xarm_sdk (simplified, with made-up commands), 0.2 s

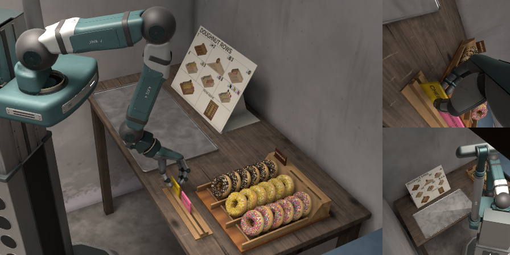R 422 101 837, 30 -29 -91, 70 72 0, 19, tips 15 30 124, 21 63 125, 4 64 125. Base. Camera 836 -1046 1903, -25 78 -57, 95 31 1
arm.set_servo_cartesian([421.5, 100.7, 837.1, -179.8, 24.5, 135.9])
arm.set_gripper_position(166)
arm.move_thumb(14.9, 29.8, 124.1)
arm.move_index(21.2, 63.0, 124.6)
arm.move_middle(3.8, 64.1, 124.9)
base.move(0.0, 0.0, 0.0)

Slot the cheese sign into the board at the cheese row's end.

arm.set_servo_cartesian([422.0, 101.0, 833.3, -180.1, 24.6, 135.8])
arm.set_gripper_position(167)
arm.move_thumb(14.7, 29.9, 124.1)
arm.move_index(21.2, 62.9, 124.7)
arm.move_middle(3.9, 64.4, 124.9)
